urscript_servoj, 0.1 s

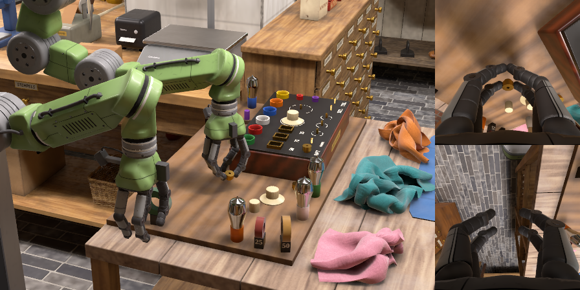R joints -2 -15 92 37 117 152 29, 503 -180 152, 0 0 -100, 0 100 0, 40, tips 18 -28 146, 18 28 146, -18 28 146, -18 -28 146. L joints 6 -21 85 40 47 -128 -89, 496 237 62, 2 -2 -100, 64 77 0, 0, tips 19 5 146, 18 -8 146, -18 -15 146, -18 18 147. Torso joints 741. Base. Camera 1036 -1121 821, -34 84 -43, 93 38 0
servoj([-0.0413, -0.2637, 1.6085, 0.6494, 2.0362, 2.6494, 0.5069]) # right
rq_move(175) # right
set_thumb([0.018, -0.028, 0.146]) # right
set_index([0.018, 0.028, 0.146]) # right
set_middle([-0.018, 0.028, 0.146]) # right
set_ring([-0.018, -0.028, 0.146]) # right
servoj([0.1072, -0.3717, 1.4768, 0.7059, 0.8251, -2.2415, -1.5620]) # left
rq_move(255) # left
set_thumb([0.019, 0.005, 0.146]) # left
set_index([0.018, -0.008, 0.146]) # left
set_middle([-0.018, -0.015, 0.146]) # left
set_ring([-0.018, 0.018, 0.147]) # left
set_torso([0.741])
set_base([0.000, 0.000, 0.0000])

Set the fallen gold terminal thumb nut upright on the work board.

servoj([-0.0412, -0.2628, 1.6078, 0.6489, 2.0363, 2.6492, 0.5069]) # right
rq_move(174) # right
set_index([0.018, 0.028, 0.147]) # right
set_middle([-0.018, 0.028, 0.147]) # right
set_ring([-0.018, -0.028, 0.147]) # right
servoj([0.1229, -0.3727, 1.4381, 0.7353, 0.8121, -2.1562, -1.5709]) # left
set_thumb([0.019, 0.002, 0.145]) # left
set_index([0.018, -0.004, 0.144]) # left
set_middle([-0.018, -0.010, 0.145]) # left
set_ring([-0.018, 0.013, 0.145]) # left
